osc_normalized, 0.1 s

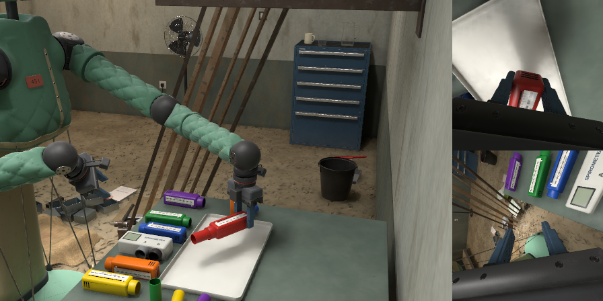R 594 -301 191, 8 72 -68, 53 -61 -59, 48. L 986 -166 86, 0 0 -100, 85 -53 0, 44. Camera 1379 -1378 776, -33 88 -34, 94 35 0

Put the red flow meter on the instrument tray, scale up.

[0.000, 0.000, 0.000, 0.000, 0.000, 0.000, 0.13, 0.005, 0.005, -0.087, 0.000, 0.000, 0.000, 0.38]
